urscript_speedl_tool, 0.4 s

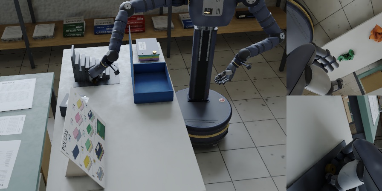R -322 1226 1703, -22 90 37, -85 0 -52, 9, tips 15 30 124, 15 64 125, 6 43 69, -10 40 61, -21 40 55. L 444 1240 1716, -94 21 -27, -20 -98 -6, 24, tips 15 -28 124, 21 -66 125, 4 -66 125, -12 -67 122, -28 -69 109. Base. Camera 2046, -1 62 78, 100 2 0

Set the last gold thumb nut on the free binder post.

speedl(in_tool([-0.003, 0.001, -0.022, 0.00, 0.00, 0.00]), a=5) # right
rq_move(255) # right
set_thumb([0.000, 0.000, 0.000]) # right
set_index([0.000, 0.000, 0.000]) # right
set_middle([0.000, 0.000, -0.009]) # right
set_ring([0.000, 0.002, -0.008]) # right
set_little([-0.001, 0.003, -0.005]) # right
speedl(in_tool([0.000, 0.000, 0.000, 0.00, 0.00, 0.00]), a=5) # left
rq_move(191) # left
set_thumb([0.000, 0.000, 0.000]) # left
set_index([0.000, 0.000, 0.000]) # left
set_middle([0.000, 0.000, 0.000]) # left
set_ring([0.000, 0.000, 0.000]) # left
set_little([0.000, 0.000, 0.000]) # left
set_base([0.000, 0.000, 0.000])
